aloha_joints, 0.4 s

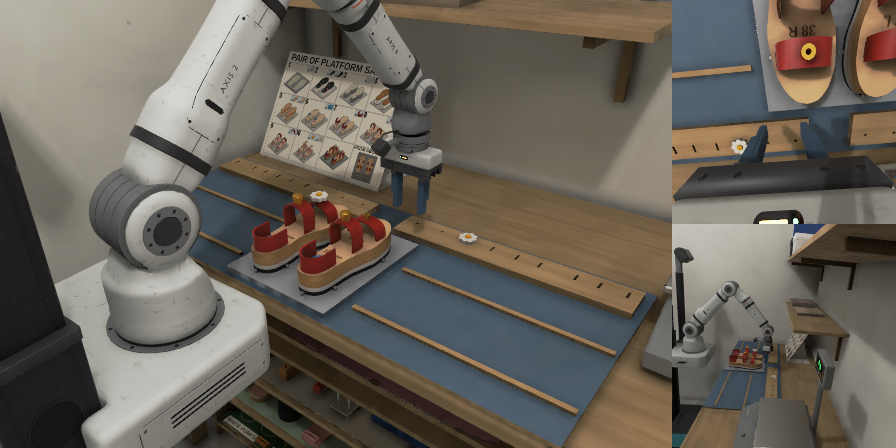R joints 9 35 104 0 41 -7, 585 -81 860, 0 0 -100, 4 100 0, 46. Torso joints 465. Base. Camera -320 -633 1390, 68 56 -48, 62 -78 -3
[0.155, 0.618, 1.816, 0.007, 0.709, -0.117, 0.42, 0.465, 0.000, 0.000, 0.000]

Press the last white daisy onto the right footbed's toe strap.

[0.268, 0.774, 1.606, 0.004, 0.761, -0.231, 0.42, 0.465, 0.000, 0.000, 0.000]
